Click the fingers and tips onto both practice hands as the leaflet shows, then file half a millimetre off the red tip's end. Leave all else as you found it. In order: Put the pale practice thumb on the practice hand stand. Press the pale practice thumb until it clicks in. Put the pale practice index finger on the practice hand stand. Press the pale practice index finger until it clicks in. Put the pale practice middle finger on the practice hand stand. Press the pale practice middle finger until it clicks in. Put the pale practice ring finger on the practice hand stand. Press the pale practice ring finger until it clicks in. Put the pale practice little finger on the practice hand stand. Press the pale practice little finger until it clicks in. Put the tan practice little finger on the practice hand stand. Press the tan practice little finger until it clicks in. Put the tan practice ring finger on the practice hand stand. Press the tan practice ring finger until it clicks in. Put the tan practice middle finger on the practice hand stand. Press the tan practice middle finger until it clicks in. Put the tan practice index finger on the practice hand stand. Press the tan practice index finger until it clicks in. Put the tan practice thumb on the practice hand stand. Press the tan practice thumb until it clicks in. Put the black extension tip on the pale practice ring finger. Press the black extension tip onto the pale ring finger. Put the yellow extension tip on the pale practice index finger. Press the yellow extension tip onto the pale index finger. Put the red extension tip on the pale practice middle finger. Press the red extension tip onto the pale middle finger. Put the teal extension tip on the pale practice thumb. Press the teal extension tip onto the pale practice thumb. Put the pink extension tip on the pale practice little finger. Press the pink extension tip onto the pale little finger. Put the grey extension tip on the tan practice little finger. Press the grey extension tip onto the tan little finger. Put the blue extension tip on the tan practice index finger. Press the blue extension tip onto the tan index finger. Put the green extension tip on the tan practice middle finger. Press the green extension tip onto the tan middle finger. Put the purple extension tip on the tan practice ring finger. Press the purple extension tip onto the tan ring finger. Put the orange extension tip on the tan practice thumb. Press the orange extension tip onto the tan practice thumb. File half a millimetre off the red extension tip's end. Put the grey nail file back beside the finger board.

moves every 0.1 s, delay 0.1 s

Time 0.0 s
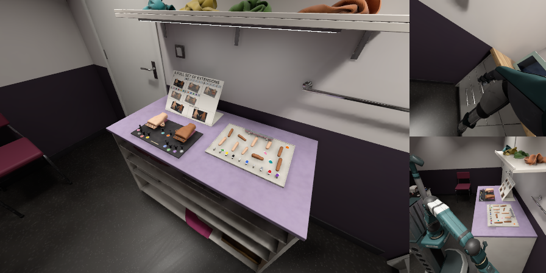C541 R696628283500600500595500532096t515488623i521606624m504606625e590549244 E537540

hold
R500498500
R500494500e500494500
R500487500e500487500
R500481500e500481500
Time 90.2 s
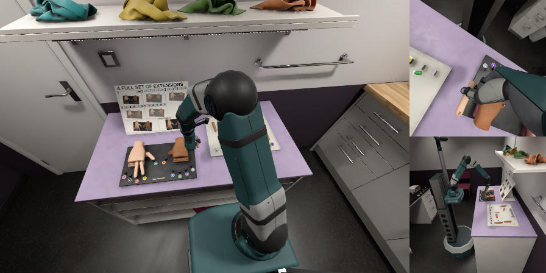C552 R475673373508580560488560421000t546542621i521550622m506540564e506552312 E491552

R433501470501503501500
R433501470500504501500
R432500470500504500500
R432501470500505500500
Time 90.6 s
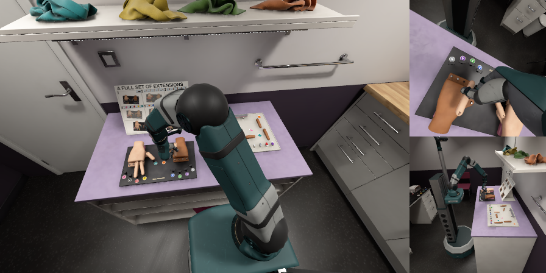C552 R446673360512580559484560422000t546542621i521550622m506540564e492556307 E491552

R432501471500506501500
R431501471500507501500
R431502472500507501500
R435506473500507501500
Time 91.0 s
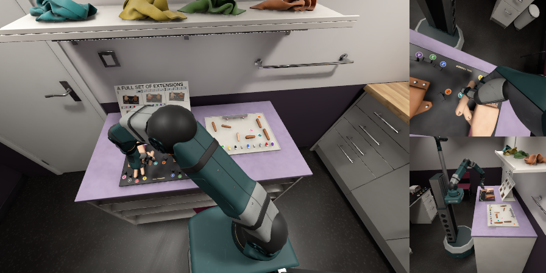C552 R417673347517580558476560424000t546542621i521550622m506540564e477567303 E491552

R443510476500506501500
R456517481
R470521486
R484519493
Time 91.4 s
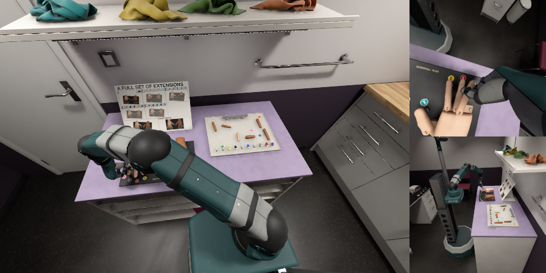C552 R398679339521580557472560425000t546542621i521550622m506540564e466581300 E491552

R493514497
hold
hold
hold
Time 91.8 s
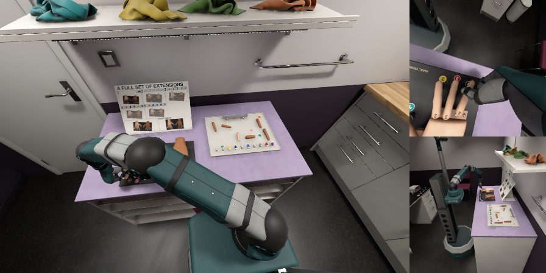C552 R396682338520580557471560425000t546542621i521550622m506540564e464584300 E491552

R500500500500500501500
hold
hold
hold
R500501504
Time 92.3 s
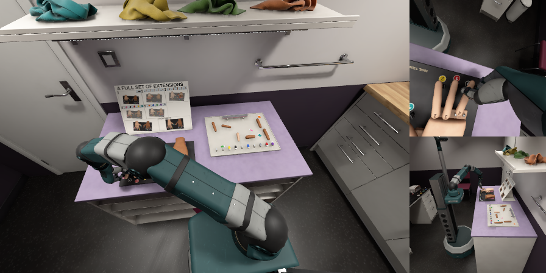C552 R396682338519580557471560426000t546542621i521550622m506540564e464583300 E491552

R500502507
R500504510500501500500
R500505510500502500500
R500504508
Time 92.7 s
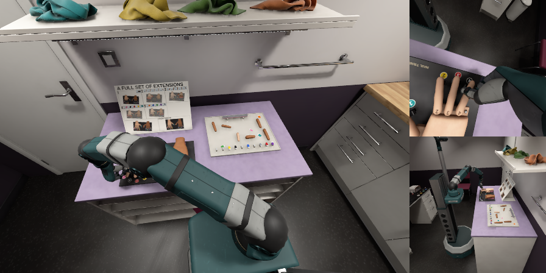C552 R396684342520580557470560426000t546542621i521550622m506540564e463586302 E491552

R500503504
R500502500
R500501498
R500501498
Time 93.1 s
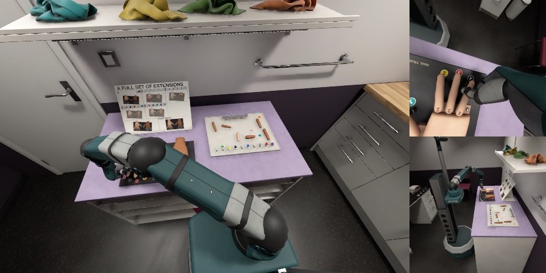C552 R396685342521580557470560426000t546542620i521550622m506540564e463587302 E491552

hold
R500501501
R501501502
R501501502
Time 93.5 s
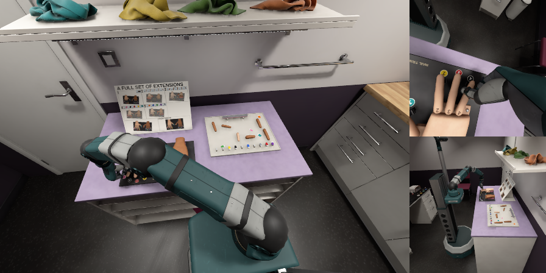C552 R396686342521580557470560426000t546542620i521550622m506540564e463587302 E491552

hold
R500501500
R499501499
hold
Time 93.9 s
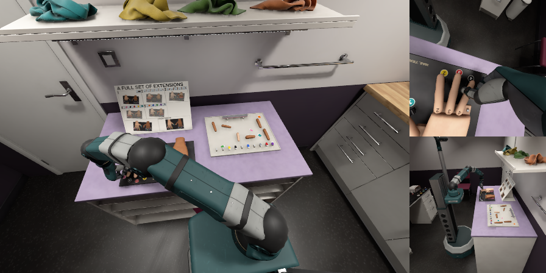C552 R396686342521580557470560426000t546542620i521550622m506540564e463587303 E491552

R499500499
R500501499
R500501500
R500501501t495501501
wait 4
Rt504493501
Rt504491501
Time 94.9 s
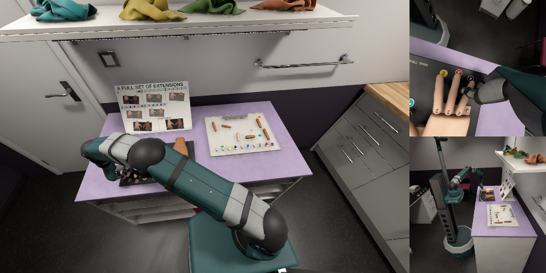C552 R396686342521580557470560426000t545542621i521550622m506540564e463588303 E491552

Rt504491501
Rt503496500
R501500500t501502500
Rt500505499
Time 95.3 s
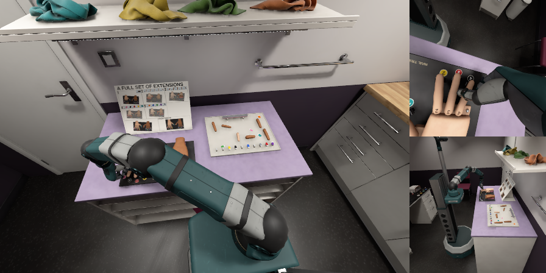C552 R396686342521580557470560426000t550533622i521549622m506540564e463588303 E491552

Rt500507498
Rt500508498
Rt500507498
hold
Rt500501500
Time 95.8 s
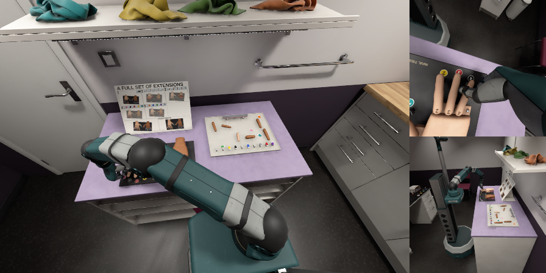C552 R396686342521580557470560426000t550541620i521549622m506540564e463588303 E491552

Rt501496501
Rt506493500
Rt508489499
Rt507488500
Rt504489500
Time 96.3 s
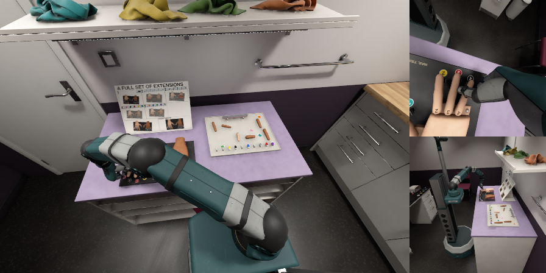C552 R396686342521580557470560426000t556533620i521549622m506540564e463588303 E491552

Rt502496499
R500500500t500504499
Rt498513498
R500497500t495514499
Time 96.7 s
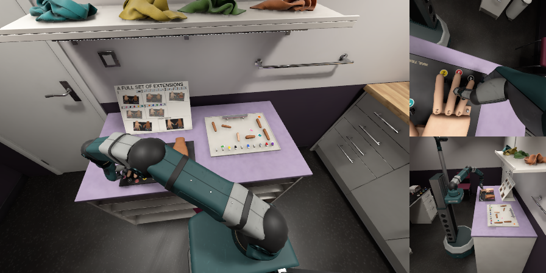C552 R396686342521580557470560426000t557531619i521549622m506540564e463588303 E491552

R500493500t492517499
R499487500t494507501
R499481500t499497502
R500482501t501492502
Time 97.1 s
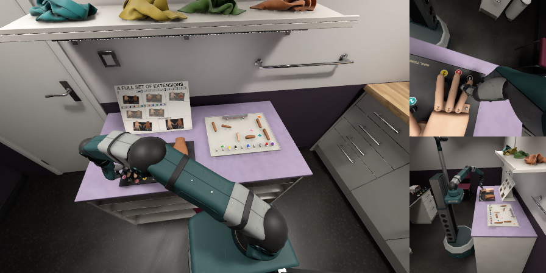C552 R396682342520580557470560426000t550546619i521549622m506540564e463586302 E491552

R500487501
R500492500t501496500
hold
R500499500t500499500
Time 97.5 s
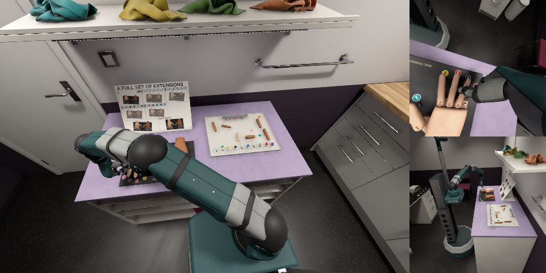C552 R396677342520580557470560426000t551538620i521549622m506540564e465584302 E491552

hold
hold
R499502503500498500500
R498505508500494499500
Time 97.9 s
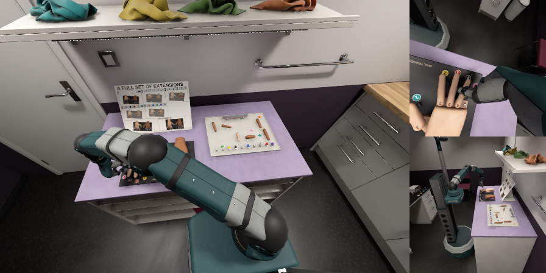C552 R395677343520580557470560426000t551537620i521549622m506540564e465584302 E491552

R496510514500489499500
R494514518500486499500
R495516515500488499500
R497517509500493499500
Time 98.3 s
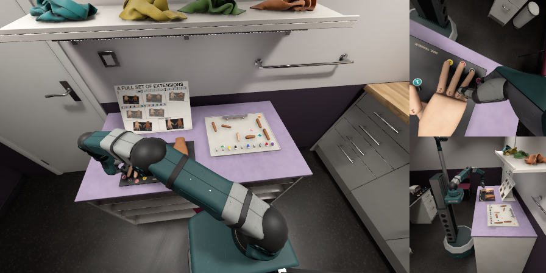C552 R393682349512580559483560422000t551537620i521549622m506540564e463590304 E491552

R499515504500497500500
R500512501
R501513502t498502500
R501514503t498505499
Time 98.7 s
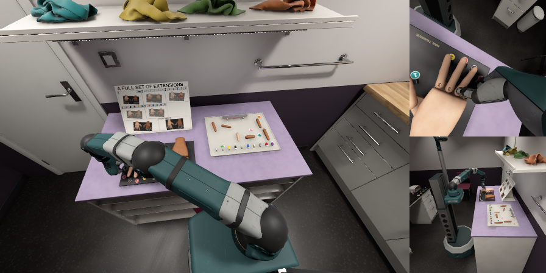C552 R392686350510580559487560421000t553533621i521549622m506540564e461596307 E491552

R502514504t499510498
Rt498515497
Rt497520496
Rt496524494
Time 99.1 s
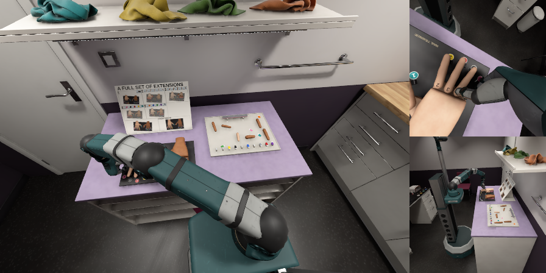C552 R391686350511580559488560421000t554533620i521549622m506540564e461597307 E491552

Rt495527492
Rt494528491
Rt493529489
Rt493528488
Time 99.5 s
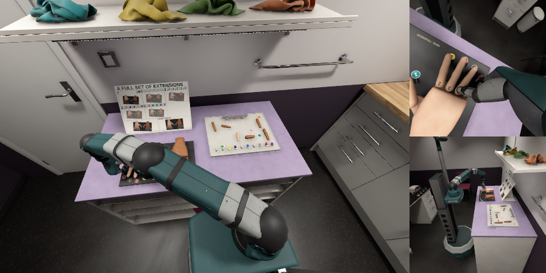C552 R391686350511580559488560421000t554537620i521549622m506540564e460598307 E491552

Rt493528487
R502512501
R502507501t494526489
R501498500t495524491
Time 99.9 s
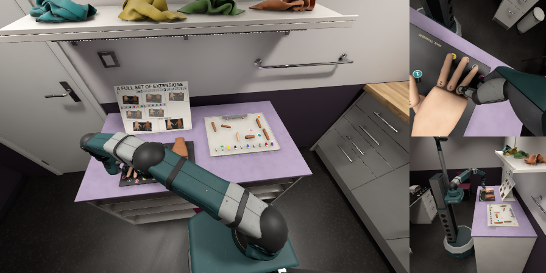C552 R392686351511580559489560421000t552539619i521549622m506540564e461597306 E491552

R500487499t496521493
R499483499t498511497
R499484500t502489505
R501490501t503482507
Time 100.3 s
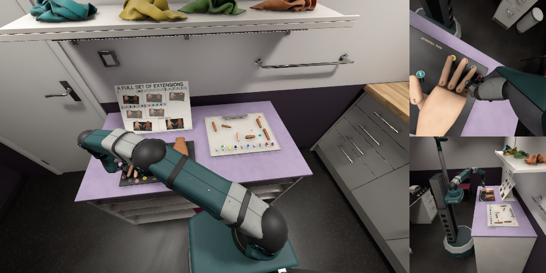C552 R392680350510580559487560421000t550555614i521549622m506540564e463592306 E491552

Rt502483506
R500499500500500500500
Rt500495501
Rt494501501i499498500
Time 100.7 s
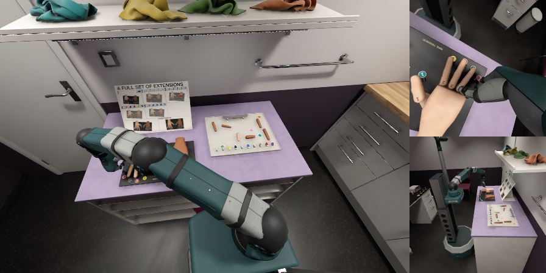C552 R392679351510580559487560421000t552539620i521549622m506540564e463591305 E491552

Rt502503498
hold
hold
hold
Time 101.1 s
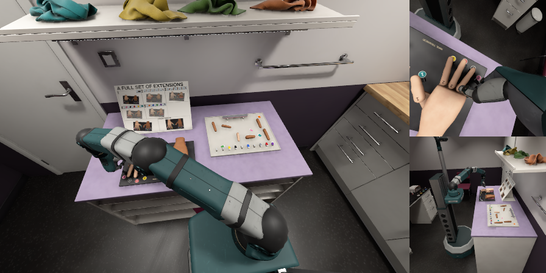C552 R392679351510580559487560421000t553541618i520547622m506540564e463591305 E491552

hold
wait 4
R503497501
R508494502
R521492507
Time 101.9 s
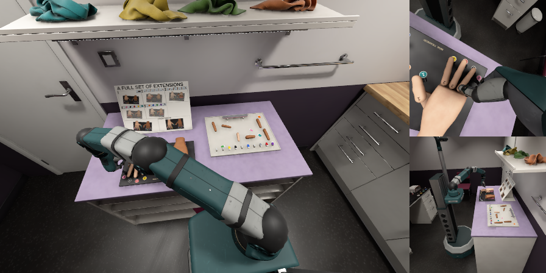C552 R394678351510580559487560421000t553541618i520547622m506540564e464589306 E491552

R536492512500499500500
R552494517500497500500
R563497520500497500500
R567499521500497500500
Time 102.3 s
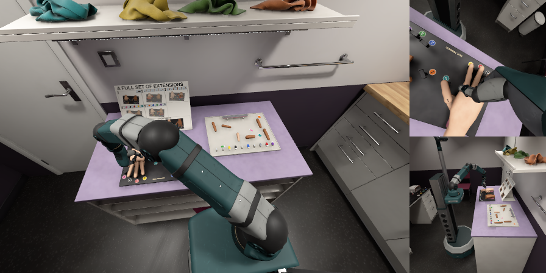C552 R411675357508580560489560421000t553541618i520547622m506540564e471577307 E491552

R568500522500497499500
R568500522499497499500
R568500522
R568500523
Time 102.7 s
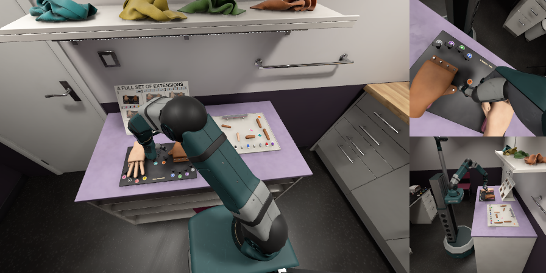C552 R440675366505580560493560421000t553541618i520547622m506540564e486563311 E491552

R568500523500499500500
R567500523500500500500
R567500523
R567500523499502499500
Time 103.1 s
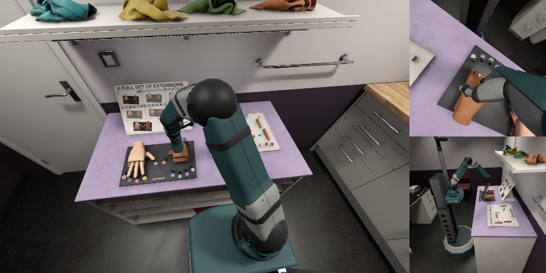C552 R469675376505580560493561421000t553541618i520547622m506540564e500556315 E491552

R568500524
R568500524500503500500
R567500524500503500500
R567499524500503500500
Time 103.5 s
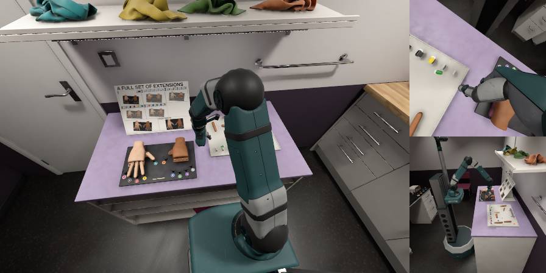C552 R498675385507580560491560421000t553541618i520547622m506540564e514553319 E491552

R566500524500503500500
R564502523500503500500
R561504522
R550509518500502500500
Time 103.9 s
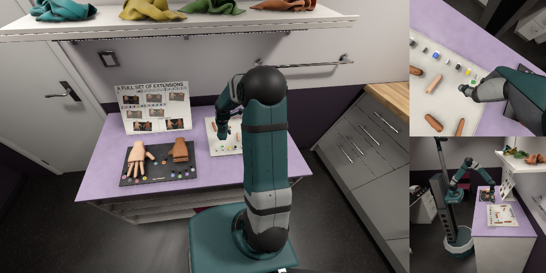C552 R526676395509580559488560421000t553541618i520547622m506540564e527554324 E491552

R537514514500503500500
R526519511501503500500
R519520508501503500500
R513516505
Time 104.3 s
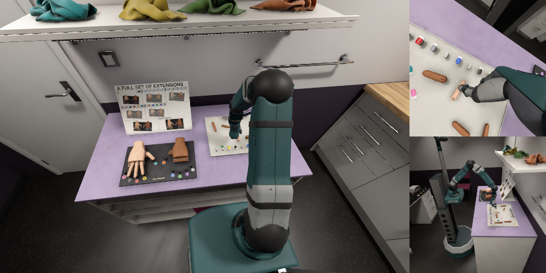C552 R541682400511580559486560421000t553541618i520547622m506540564e535559330 E491552

R508511503500501500500
R503505501500501500500
hold
R500500500
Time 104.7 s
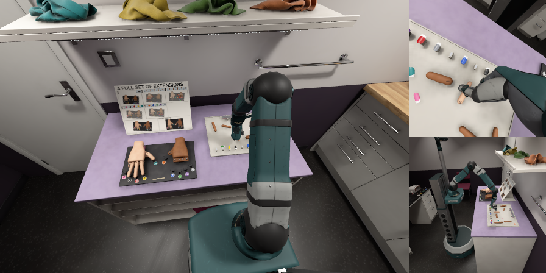C552 R544686401512580559484560422000t553541618i520547622m506540564e537563333 E491552

hold
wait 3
R500505500
R500510501
R501515501
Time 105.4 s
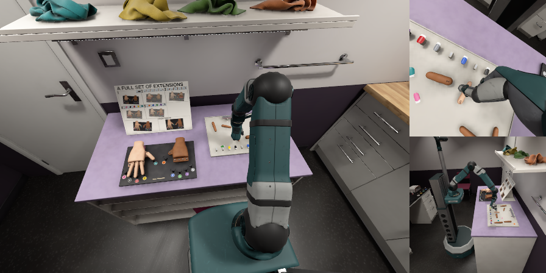C552 R544687401512580559484560422000t553541618i520547622m506540564e537563334 E491552

R501516501
R500513500500501500500
R500508500
hold
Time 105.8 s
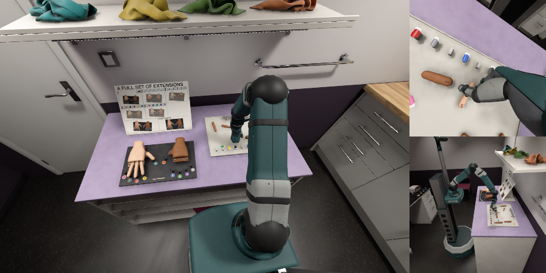C552 R544693402512580559484560422000t553541618i520547622m506540564e537567337 E491552

hold
hold
Rt494500502
hold
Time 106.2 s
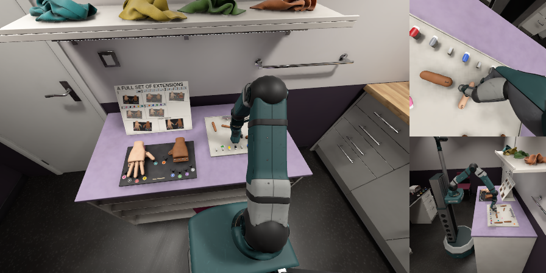C552 R544694402512580559484560422000t553541618i520547622m506540564e537567337 E491552

Rt494500502
Rt494500502
Rt494500502
Rt494500501i501501500
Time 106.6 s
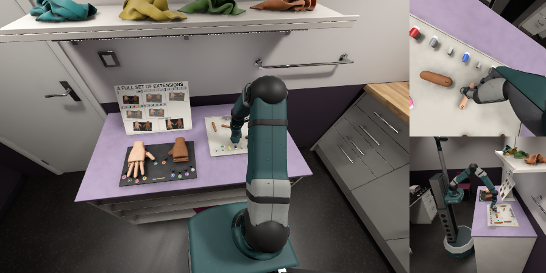C552 R544694402512580559483560422000t546541621i520547622m506540564e537567337 E491552

Rt494500501
Rt494500501i501502500
Rt494501500i500501500
Ri499499500
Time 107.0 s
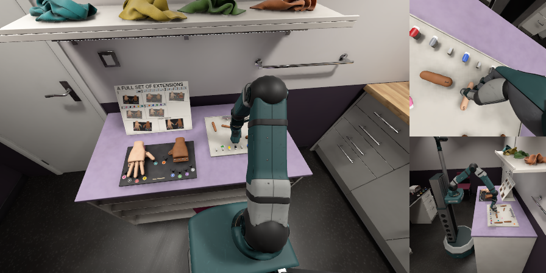C552 R544694402512580559483560422000t544539622i521549622m506540564e537567337 E491552

Rt495503500i499497499
hold
hold
R500497500
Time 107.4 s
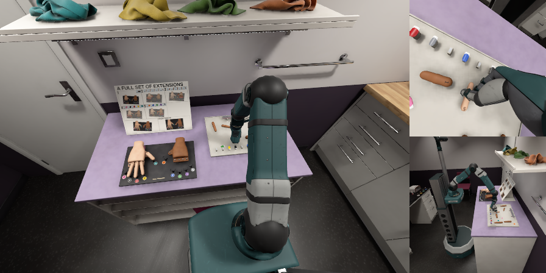C552 R544694402512580559483560422000t543539622i520548622m506540564e537567337 E491552

R500494500
R499488500
R496481499
R489471496500499500500
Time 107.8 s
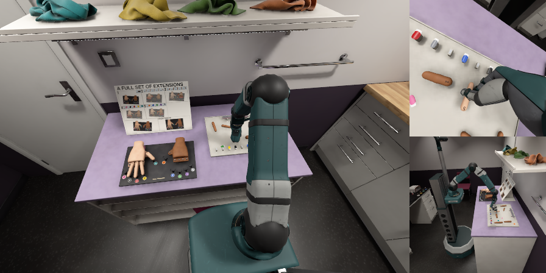C552 R544690402512580559484560422000t543540621i520548622m506540564e537566336 E491552

R480464491
R466464486500501500500
R452471482500502500500
R441483478500503500500
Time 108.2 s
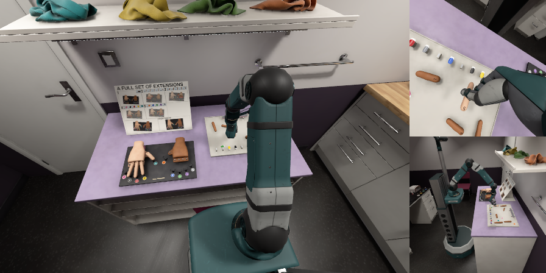C552 R530675396513580559483560422000t543540621i520548622m506540564e530554325 E491552

R434494475499505500500
R431499474499505500500
R430501473500505500500
R430501473500505500500
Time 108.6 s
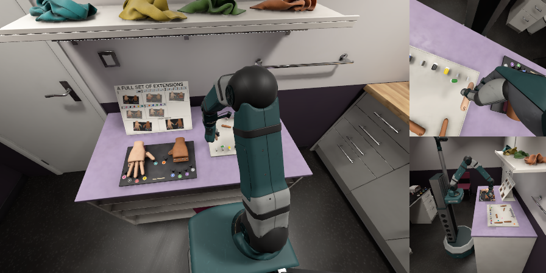C552 R505673386517580558478560423000t543540621i520548622m506540564e520552320 E491552

R430501473500505500500
R430501474500505500500
R430501474500505500500
R430501474500506500500
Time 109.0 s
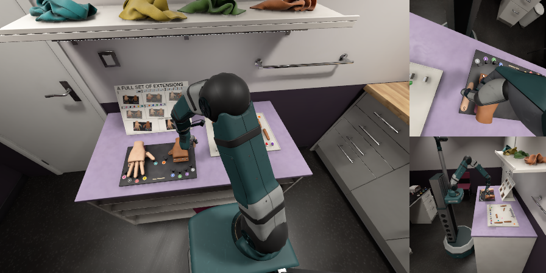C552 R471673373522580556471560425000t543540621i520548622m506540564e503554314 E491552

R430501474500507500500
R429501475500508500500
R428501475500509500500
R428501475501510501500
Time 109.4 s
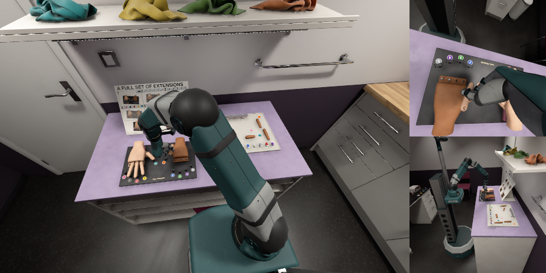C552 R441673362529580553463560429000t543540621i520548622m506540564e488561310 E491552

R429501475501511501500
R429501476500511500500
R429502477500512500500
R433506477501511501500
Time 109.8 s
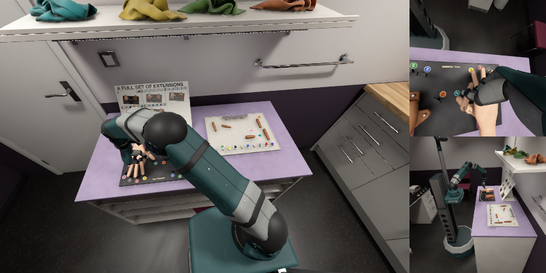C552 R415673353537580548453560435000t543540621i520548622m506540564e476571308 E491552

R440511479501509501500
R454517484
R468522489500502501500
R483520493
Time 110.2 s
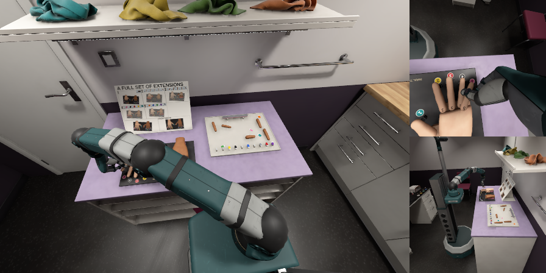C552 R392678345541580544446560441000t543540621i520548622m506540564e462593305 E491552

R493514497
R498507500
hold
hold
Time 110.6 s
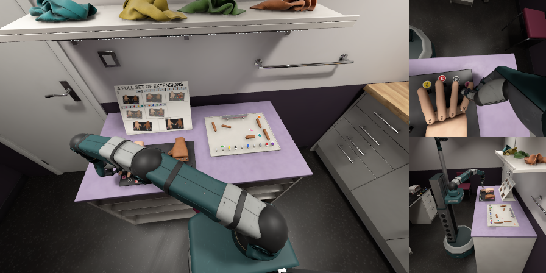C552 R389683343541580544446560441000t543540621i520548622m506540564e459602304 E491552

hold
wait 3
R501501502
R501503505500499499500
R502505507
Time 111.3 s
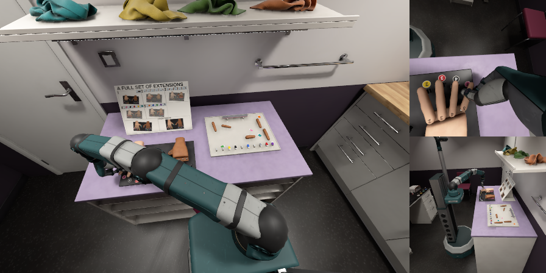C552 R389683344541580544446560442000t543540621i520548622m506540564e459602304 E491552

R503506507499499499500
R502505505
R501503503
R500502500500499500500
